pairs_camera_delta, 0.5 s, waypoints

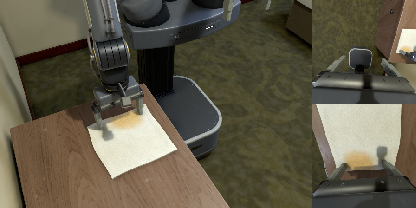R -101 38 866, 1 69 72, -88 34 -32, 110. L 229 -238 767, 1 69 73, -90 33 -30, 110. Camera 1470, -1 -69 -73

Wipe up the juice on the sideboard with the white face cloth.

R: position x=-24 y=-33 z=+36 rotation rx=+0.5 ry=-0.2 rz=+0.1 grip=+1 | L: position x=+0 y=+0 z=+0 rotation rx=-0.1 ry=+0.0 rz=+0.0
